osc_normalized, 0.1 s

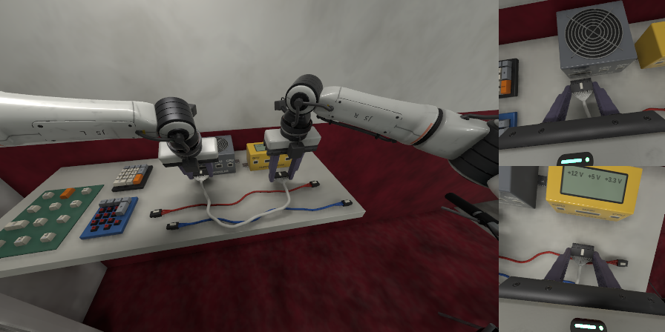R 543 -146 48, 20 2 -98, 8 -100 0, 51. L 578 106 49, 49 4 -87, 9 -100 0, 51. Base. Head -6 37. Camera 157 -8 387, 80 -8 -60, -10 -100 0

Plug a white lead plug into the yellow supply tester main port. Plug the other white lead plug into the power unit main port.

[0.000, 0.000, 0.000, 0.000, 0.000, 0.000, 0.36, 0.000, 0.000, 0.000, 0.000, 0.000, 0.000, 0.35, 0.000, 0.000, 0.000, 0.000, 0.000]
